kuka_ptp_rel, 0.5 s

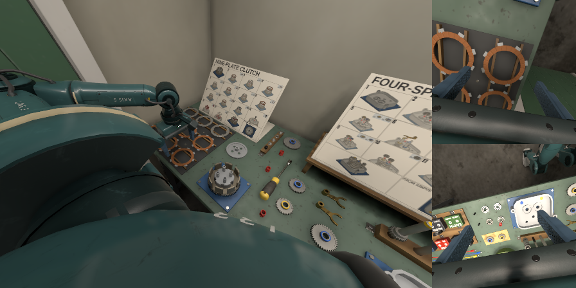R joints 118 -11 65 120 51 99 62, 190 -453 352, 0 0 -100, 0 100 0, 110. L joints 82 104 -94 128 -96 79 -66, 271 430 88, 0 0 -100, -100 0 0, 110. Torso joints 417. Base. Head 44 46. Camera 87 56 501, 50 48 -72, 69 -72 0

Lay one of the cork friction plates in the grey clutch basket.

L: PTP_REL {A1 -2.57, A2 -0.93, A3 -2.90, A4 -1.04, A5 -2.81, A6 -4.72, A7 0.49}
L: GRIP(107.0)
